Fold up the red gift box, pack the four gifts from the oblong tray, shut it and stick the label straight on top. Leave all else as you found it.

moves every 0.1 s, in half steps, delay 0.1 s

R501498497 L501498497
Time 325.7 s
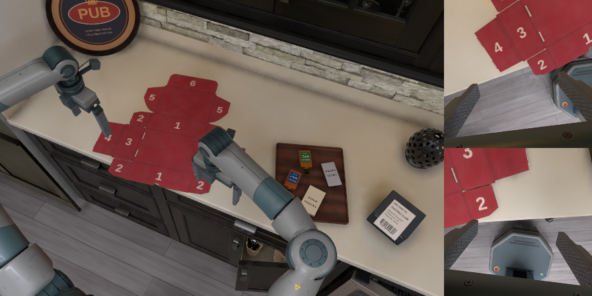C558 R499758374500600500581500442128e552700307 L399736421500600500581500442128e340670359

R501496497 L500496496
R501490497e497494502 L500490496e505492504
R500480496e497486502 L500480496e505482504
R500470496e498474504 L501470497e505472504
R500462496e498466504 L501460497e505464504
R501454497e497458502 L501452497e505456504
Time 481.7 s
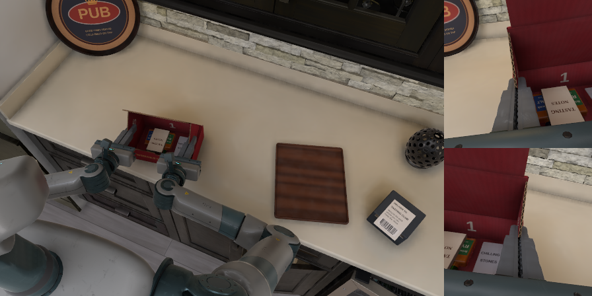C558 R478758422522532592597500477002e539736321 L426758434522532592597500477002e329729348

L495494487
L489486465
L483476441499500503500
R502500496500502500500 L469458428494510510500
L457440432488522520500e417424512
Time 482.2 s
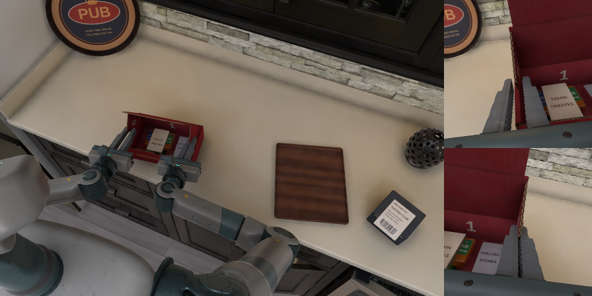C558 R478758422521531593597499478002e539736320 L424756428521531593597501477016e327730345

L454424464484534532500e404378550
L460418495478542542500
L469418518475548546500
L484418528474548544500
L497418531475546542500
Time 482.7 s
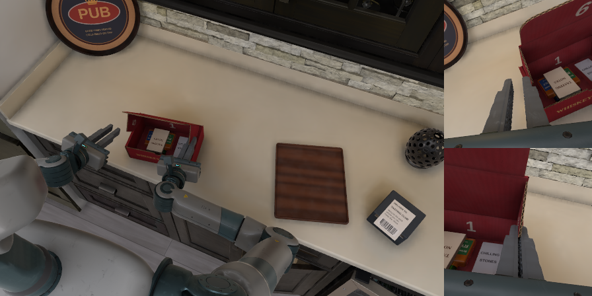C558 R478758422522531593597499477002e539736320 L415741422533550580586519452016e309705354

L508418535477544541500
L518424536475544542500
L526432538474546544500e551434586
L545442539471550546500e586462599
L576462542468558553500e636474623
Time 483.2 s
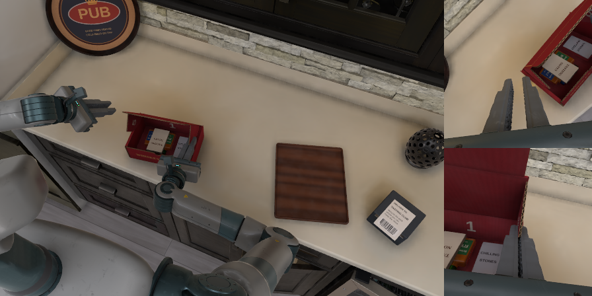C558 R478758422522531593597499477002e539736320 L416724431536575556554531422016e310680372

L606480537466564558540
L623498511465568561540
L618506486467564560540
L598510470473554550516
L571508471480540539500
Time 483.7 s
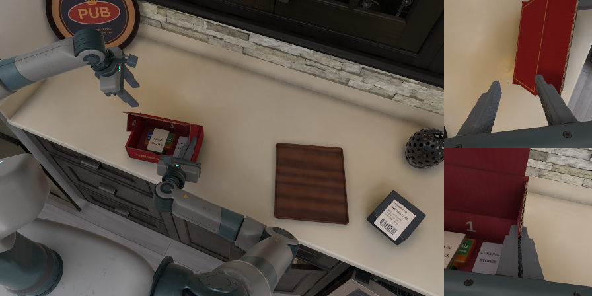C558 R478758422522531593597499477002e539736320 L438721437516597519498519402056e348672399

L538504481
L515500489498508508500
hold
hold
L502500499500500500500
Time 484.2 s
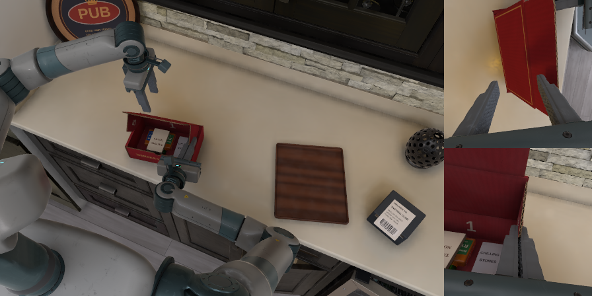C558 R478758422522531593597499477002e539736320 L447722433501600508477508403062e366669405

L502500499
hold
L499500494
L497506486
L494516478
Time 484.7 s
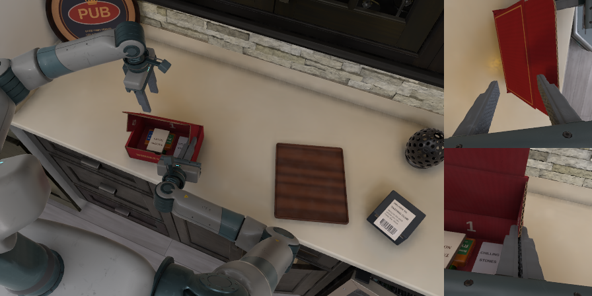C558 R478758422522531593597499477002e539736320 L447722433501600508477508403062e366669405

L491528468
L491538464500502500500
L492552465
L494564473
L496566489
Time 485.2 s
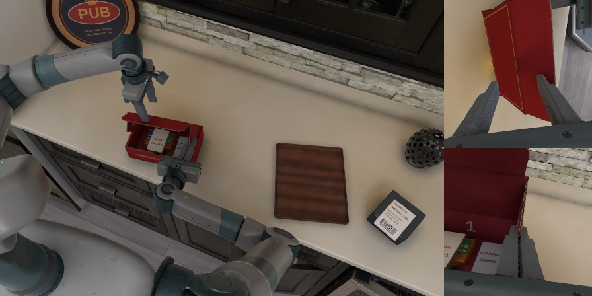C558 R478758421522530593597499477002e539736320 L445728427501600508477508403062e363674403

L499558503
L502548512
L504542519
L503536517506500499500
L502530512514500497479
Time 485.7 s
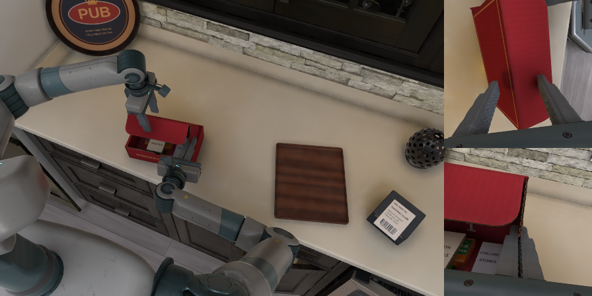C558 R478758422522530593597499477002e539736320 L445740427501600507477507403062e362680401

L501522511528500496500
L501512513537500493483
L502508512537500493500
L501506506528500493490
L500504504518500495493
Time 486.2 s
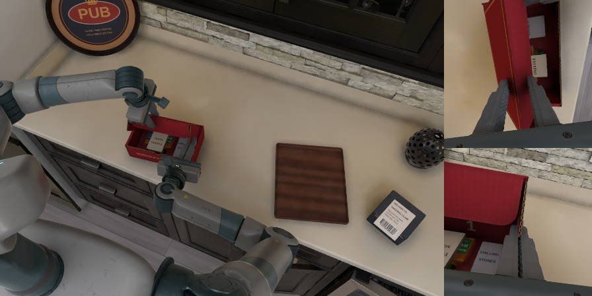C558 R478758422522530593597499477002e538736320 L446744430505596527477527407031e358683399

hold
L500504500502500499497
hold
hold
hold
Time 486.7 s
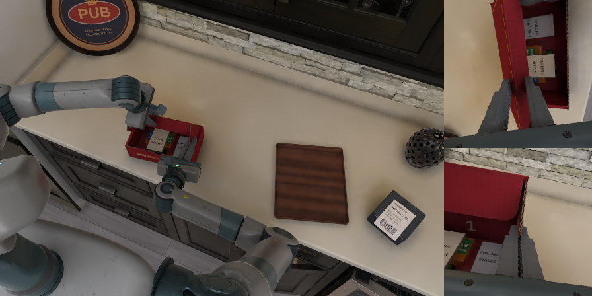C558 R478758422522530593597499477002e538736320 L446744431508593535478536409023e356684398

hold
R501498493499502503512 L498506497490500503506
R501494486499504503500 L498506497482502505500
R496486465 L500502500484502504500e511486507
R494480444
R499478429 L500502500
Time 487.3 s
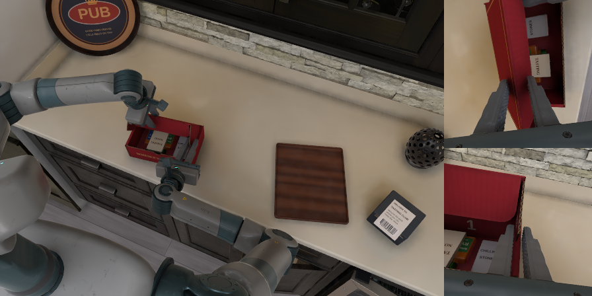C558 R478757418524531592597500475014e538737319 L446744431506596527476528407030e358683399

R516476422499500498514e527504466 L498504497500500500500
R559480430490498487500e562484472 L497512490509500500500
R603486439481496474500e597462473 L495520482519500496500
R633490448477496467500e616446469 L491532475531500494500
R642490450477496467500e621434462 L491542473538500490500
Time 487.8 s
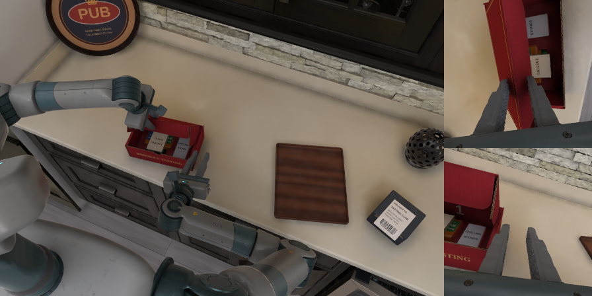C558 R489753402525536590597489478028e548736312 L446746429508594534477535409030e357684399

R644492451476496470500e620426455 L490550471542500490500
R643494452476494470500e617420450 L490556474544500489500
R644492453476494470500e609414445 L493554479540500489500
R643492452476496470500e602410440 L494550485535500492500
R643492452476496470500e594406438 L495538491527500494500
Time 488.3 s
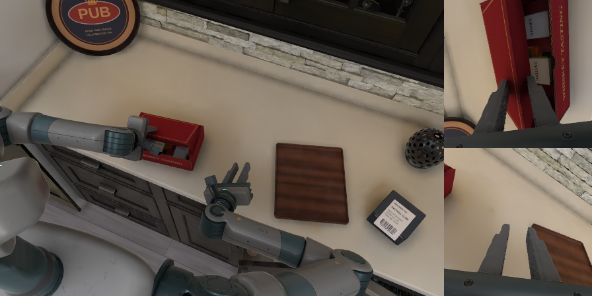C558 R522751391531545584592462487028e576719301 L444755423515576563481565426030e350697391

R640494451476496470500e584404434 L496530493
R638496443476496470500e576404427 L495518491482500505500e499518489
R633498434476496470500e565404420 L492506486448500513505e509506500
R629500423476496470500e556408413 L491502480426500519500e523488517
R626502417476494470500e547410412 L493498476421498519513
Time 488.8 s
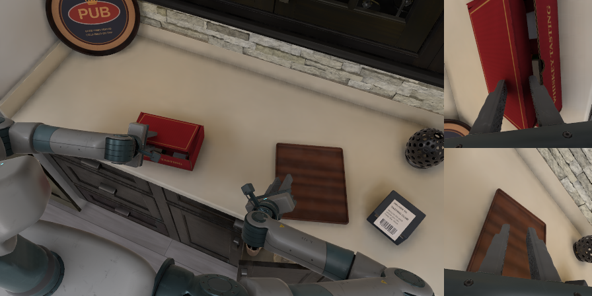C558 R554750378539552576580440499028e595697284 L443760421513582556479557421037e349703387

R621504413476494470500e538412412 L493500472431498516500
R621504413479496471500e530414414 L494502469449500511518
R620502411479496471500 L493516472471500505500
R622502410476496470500 L493524483488500502500
R620504411475494468500 L495534487
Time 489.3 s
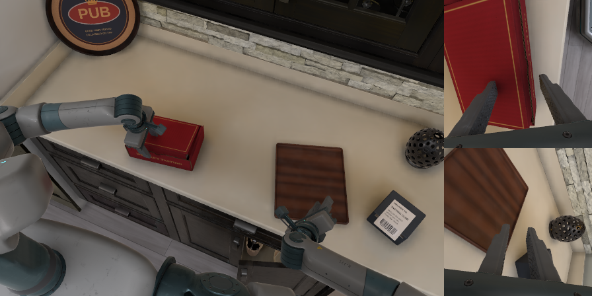C558 R583752359549554568564424515028e603676264 L442762416504598518476518405069e355699392

R618508412474494466500 L495536491
R617518415476494470500 L496528493
R610528422478496473500
R593534433483498478500
R570530449486498483500
